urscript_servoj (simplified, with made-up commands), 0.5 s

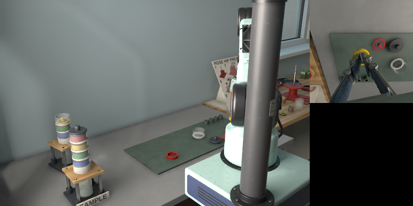R joints 49 56 -2 69 11 52 -72, 464 -473 882, 13 3 -99, -26 97 -1, 15. Torso joints 388. Base. Camera -412 620 1436, 76 -55 -34, -60 -80 -3
servoj([0.8612, 0.9851, -0.0334, 1.2016, 0.1862, 0.9015, -1.2541])
rq_move(228)
set_torso([0.388])
set_base([0.000, 0.000, 0.0000])

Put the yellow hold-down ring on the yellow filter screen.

servoj([0.6924, 0.7703, -0.0272, 1.4474, 0.1768, 0.8614, -1.1010])
set_base([0.000, 0.000, -0.0002])
